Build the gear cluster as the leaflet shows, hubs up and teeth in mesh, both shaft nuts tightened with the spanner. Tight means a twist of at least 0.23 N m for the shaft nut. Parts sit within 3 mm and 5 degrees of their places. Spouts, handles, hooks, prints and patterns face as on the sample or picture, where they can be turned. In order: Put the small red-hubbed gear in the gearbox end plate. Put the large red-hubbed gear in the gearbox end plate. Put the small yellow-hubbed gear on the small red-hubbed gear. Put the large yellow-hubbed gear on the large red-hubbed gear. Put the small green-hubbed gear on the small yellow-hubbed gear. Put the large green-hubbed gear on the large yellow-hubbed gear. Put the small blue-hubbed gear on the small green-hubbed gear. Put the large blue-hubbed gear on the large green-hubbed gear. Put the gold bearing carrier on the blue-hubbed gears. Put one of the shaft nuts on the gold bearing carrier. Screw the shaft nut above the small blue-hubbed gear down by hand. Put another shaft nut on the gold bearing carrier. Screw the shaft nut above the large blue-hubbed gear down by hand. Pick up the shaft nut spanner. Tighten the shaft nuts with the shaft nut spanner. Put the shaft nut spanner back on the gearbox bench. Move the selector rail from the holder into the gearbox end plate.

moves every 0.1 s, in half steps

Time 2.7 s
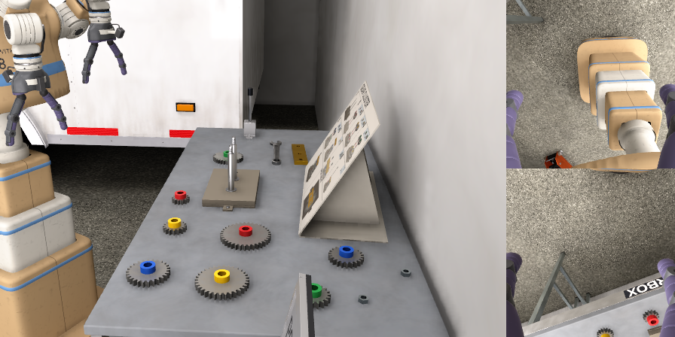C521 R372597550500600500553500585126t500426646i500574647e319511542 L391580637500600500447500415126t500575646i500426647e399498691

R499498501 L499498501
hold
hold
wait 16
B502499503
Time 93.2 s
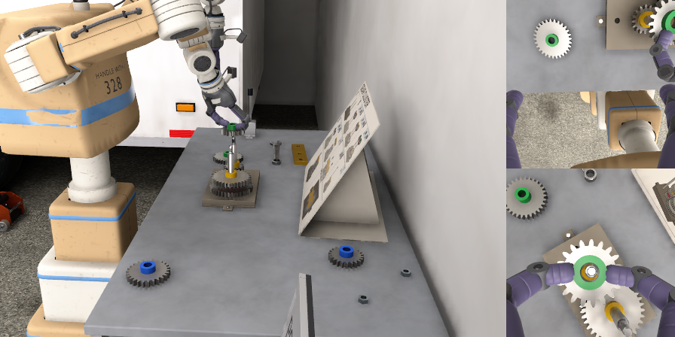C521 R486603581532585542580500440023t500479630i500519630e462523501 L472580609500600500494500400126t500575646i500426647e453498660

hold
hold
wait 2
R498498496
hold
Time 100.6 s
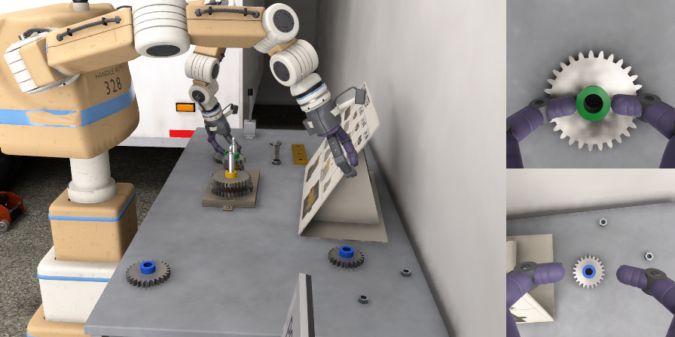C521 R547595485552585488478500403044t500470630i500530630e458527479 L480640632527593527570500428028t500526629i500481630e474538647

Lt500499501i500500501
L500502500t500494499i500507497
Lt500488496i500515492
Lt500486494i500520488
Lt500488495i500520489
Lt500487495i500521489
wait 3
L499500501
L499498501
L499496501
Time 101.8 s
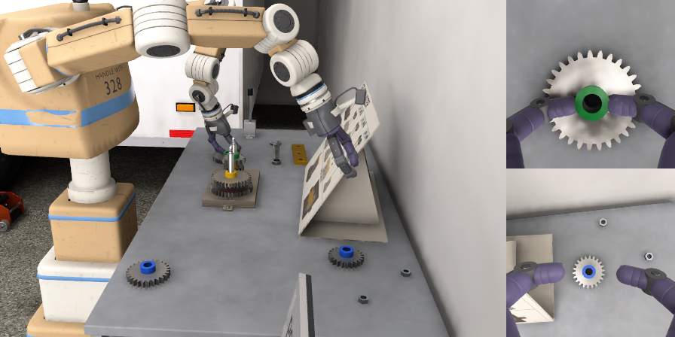C521 R547595485552585488478500403044t500470630i500530630e458527479 L480640632527593526569500428023t500521629i500482630e474538647

L499494501
L499492501t500489494i500519489
L499490501t500491495i500517491
L497488500t500489494i500518489
L497488500t500488494i500520488
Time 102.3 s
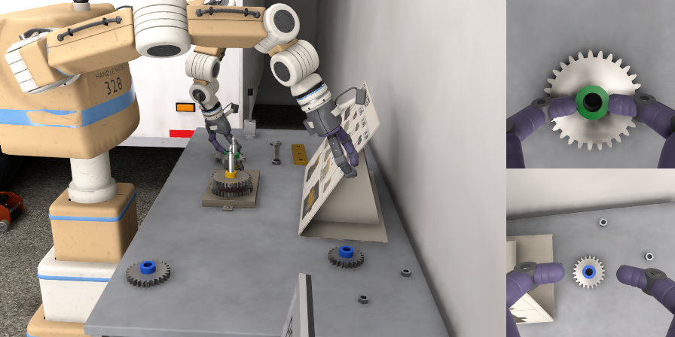C521 R547595485552585488478500403044t500470630i500530630e458527479 L481640632527593526570500428023t500522630i500482630e474537647

L497488500t500487493i500521487
R496498502 L497486500t500485492i500523486
L497484500
L497478500500502500500
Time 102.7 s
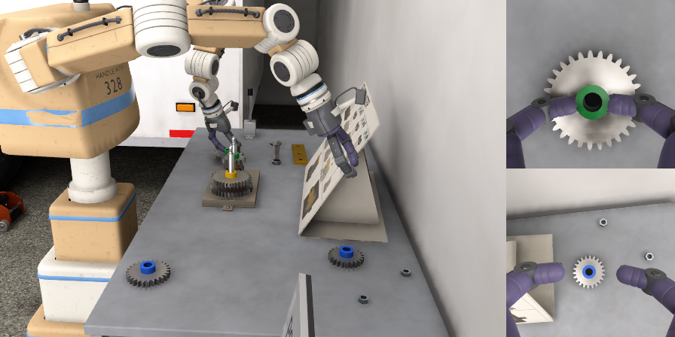C521 R547595485552585488478500403044t500470630i500530630e458527479 L480638632527593526569500428023t500521630i500482631e474535647

L497464497500508500500e493470504
L497448494500516500500e489456509
L498430479500530500500e483440509
L499418460500546500500e478434506
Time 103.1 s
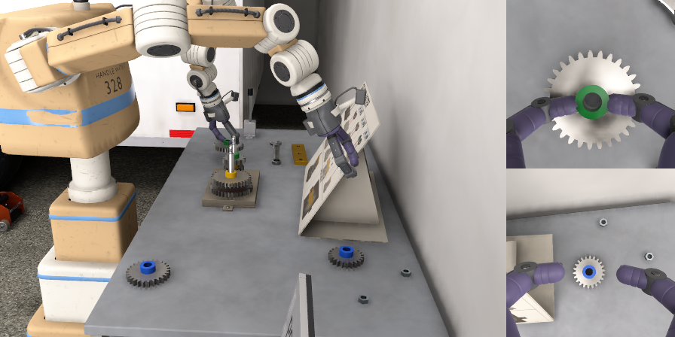C521 R547595485552585488478500403044t500470630i500530630e458527479 L481628630530593523560500420023t500521630i500482631e472527649

L501418443500554500500e474440498
L502424431500556500500e476446497
L503434423500556500500e479456494
L503438418500556500500e481464491
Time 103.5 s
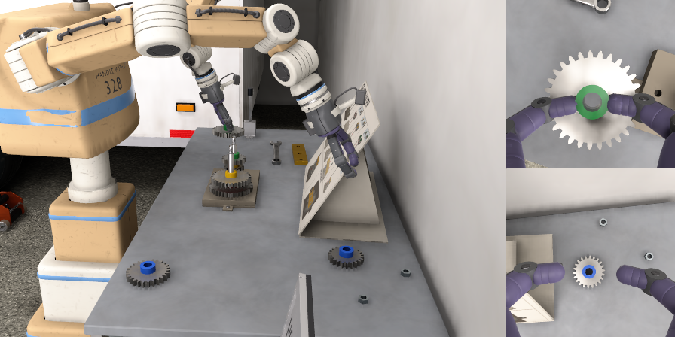C521 R547595485552585488478500403044t500470630i500530630e458527479 L482613616537593510524501403023t500521630i500482631e467515647

L502444414500556500500e484472491
L502448414500556500500e488480492
L503452412497556500500e490486493
L503452412497556500500e493490490
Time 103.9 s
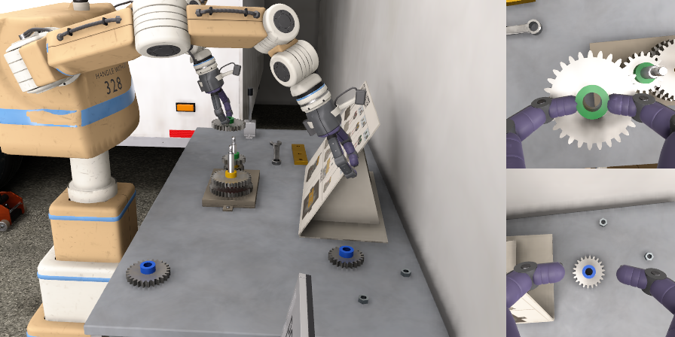C521 R547595485552585488478500403044t500470630i500530630e458527479 L483603597537593494483501401023t500521630i500482631e464509645

L504456411500556500500e495492485
L504460408500556500500e496496477
L503468407499556499500e499504472
L503478407497556500500e503512467
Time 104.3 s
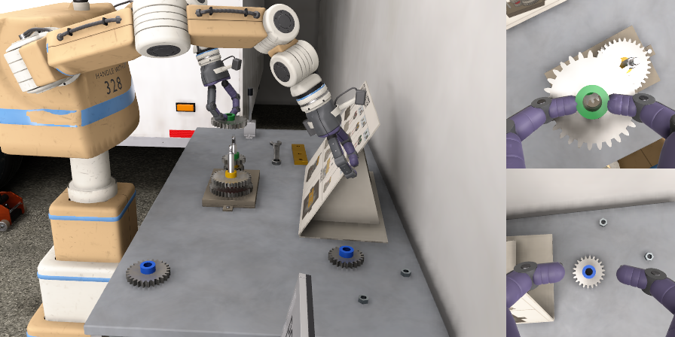C521 R547595485552585488477500403044t500470630i500530630e458527479 L484596576532593480445501416023t500521630i500482631e462508639

L503504418499556499500e510524466
L504530435499552499500e516536468
L500540462500536500500
L498536487499518501500
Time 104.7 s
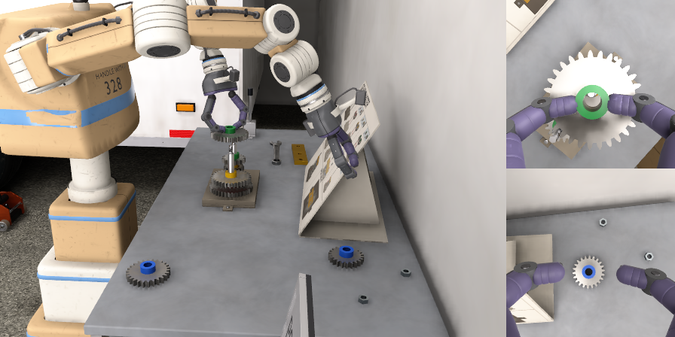C521 R547595485552585488478500403044t500470630i500530630e458527479 L485601561523593471420501440023t500521630i500482631e465514632

L497520500497508500500
L499504504499502499500
L496496504
hold
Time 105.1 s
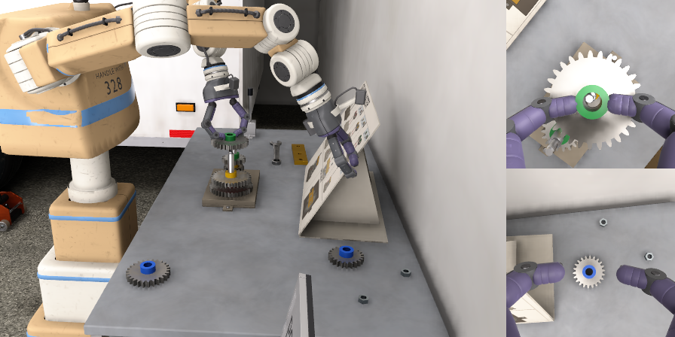C521 R547595485552585488478500403044t500470630i500530630e458527479 L485604561522593470418501443023t500521630i500482631e466516632

L497496503
L500502506494496497500
L502510510491494495500
L499522510493496496500
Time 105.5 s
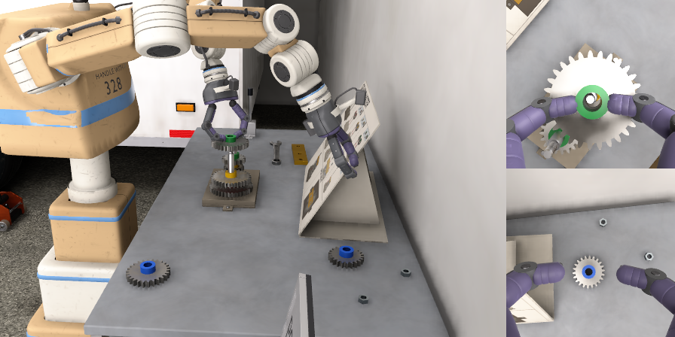C521 R547595485552585488478500403044t500470630i500530630e458527479 L485606562524591467419500441023t500521630i500482631e467517634

L497534506
L497540503
L497542503
L497534503
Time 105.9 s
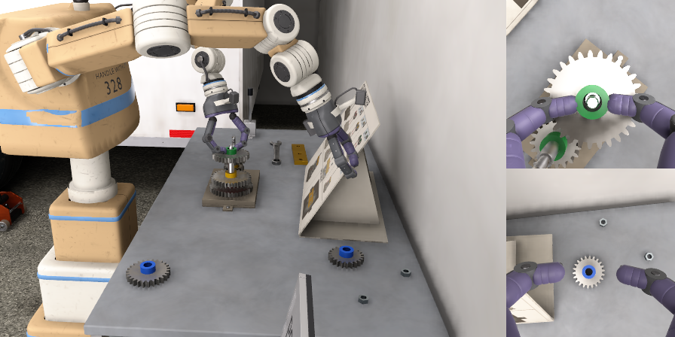C521 R547595485552585488478500403044t500470630i500530630e458527479 L485615562525591466420500441023t500521630i500482631e469523633

L497522503
L497508503
hold
hold
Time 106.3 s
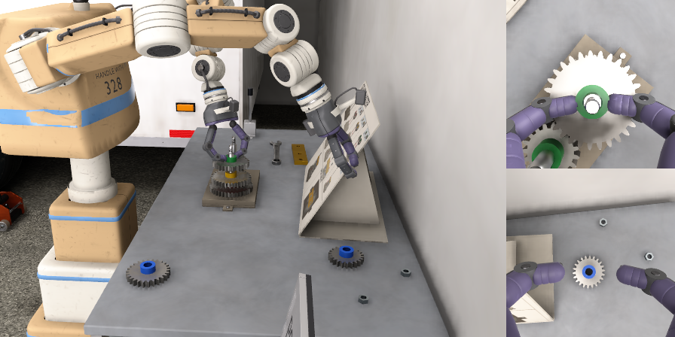C521 R547595485552585488478500403044t500470630i500530630e458527479 L485618562525591466420500441023t500521630i500482631e470526633

hold
L497504503
L497514503
L497518503
L497514503
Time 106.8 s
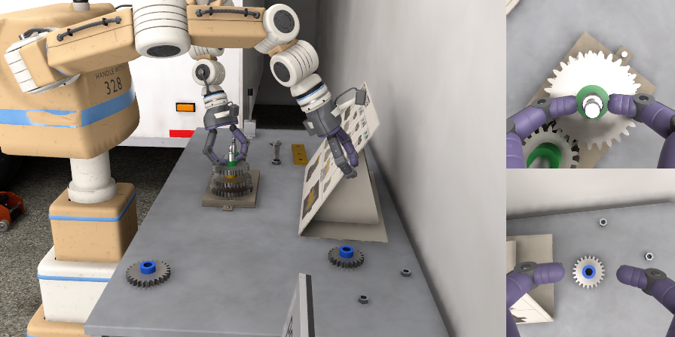C521 R547595485552585488478500403044t500470630i500530630e458527479 L485621562525591466420500441023t500521630i500482631e471528632

hold
L497498503
hold
hold
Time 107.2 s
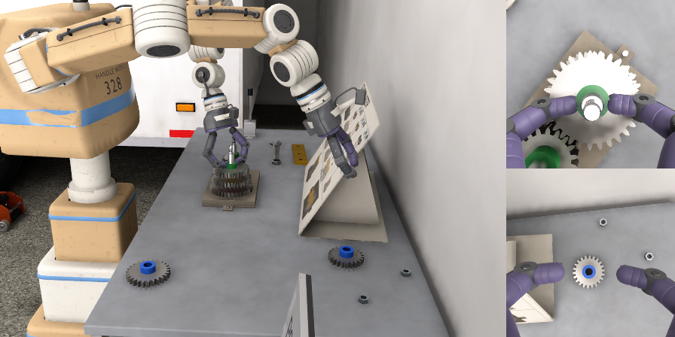C521 R547595485552585488478500403044t500470630i500530630e458527479 L485623562525591466420500441023t500521630i500482631e471529632

R495508487 L497500503t500492497i500513494
R495520468 Lt500500501i500501500
R491538442 Lt500502500i500498500
R491552431 L497496503t500504500i500496500
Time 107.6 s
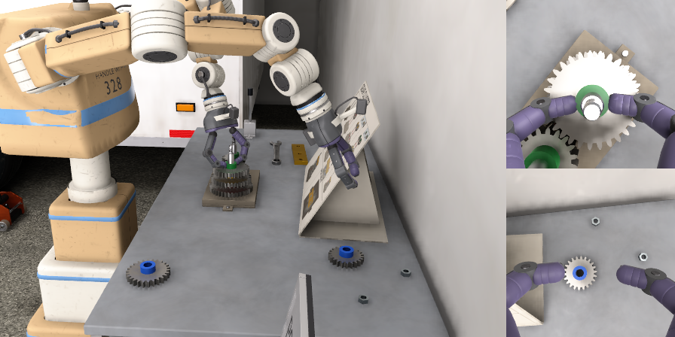C521 R546600479551585488478500403044t500470630i500530630e457530475 L485623562525591466420500441025t500523630i500481631e471529632

R492572441 L497480503t500510500i500489500
R496584472 L497456503500498500500t500511501i500488500
R498582523 L499436504500494500500t500504500i500492499
R501574564 L499426507501486501500i500498499
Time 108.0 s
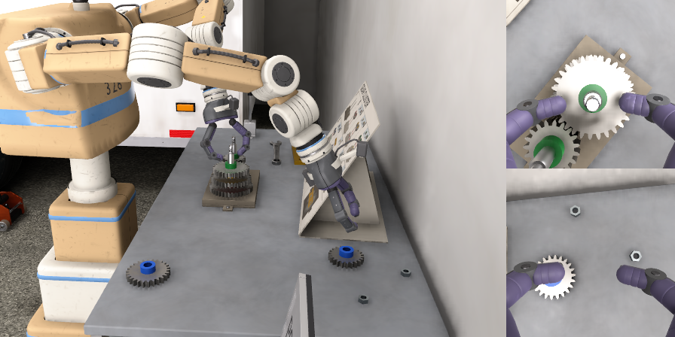C521 R546617472551585488478500403044t500470630i500530630e458540472 L485615562526591467421500439046t500533631i500470631e470524633

R500574576 L502434513503464503500t500497499
R499572562 L503452520503442503500
R500562538 L507466528503432503500e479472467
R498544517 L510474536504430504500e481478471
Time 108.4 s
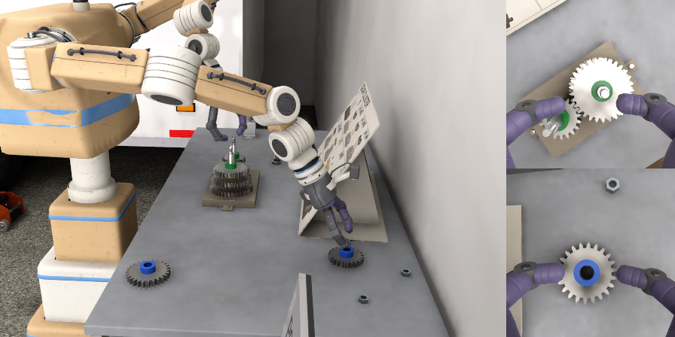C521 R547632485551585488477500403044t500470630i500530630e462549480 L487605566533592479447500415043t500530630i500470630e465516629

R497520506 L513482542503430506500
L513488545502430504500
L514492546502430504500e489494479
L514496546500430506500e487490479
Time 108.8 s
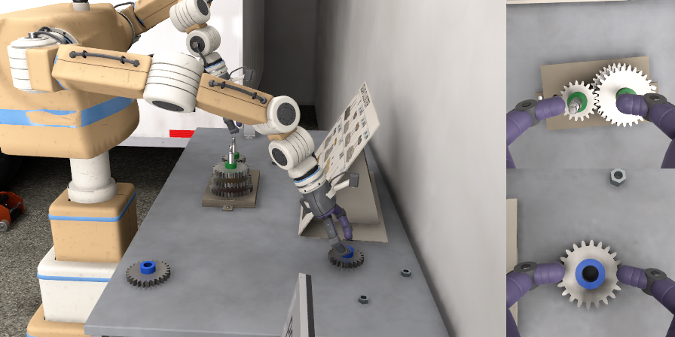C521 R547636485552585488478500403044t500470630i500530630e462551480 L490602576536593498495500400043t500530630i500470630e463514625

L514498546500430506500e488490481
R496496502 L513498548499432504500e492496485
L513500548499432504500e498504490
L513502548499432504500e500506492
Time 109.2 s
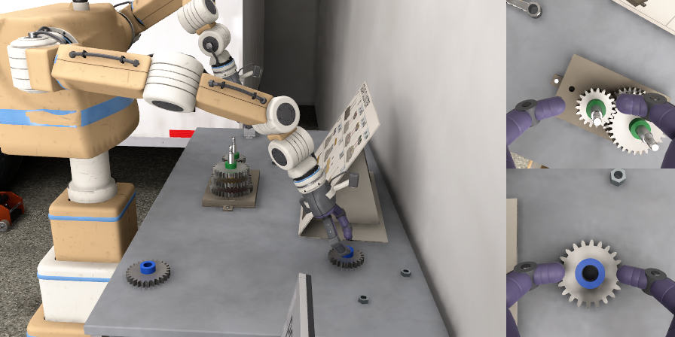C521 R547636485552585488478500403044t500470630i500530630e462551480 L493602586529595514544500410043t500530630i500470630e461512623

L514504546499430504500e504510493
L513504545497430503500e504510496
L513504545497432503500e506512500
L514504546496432502500e512516508
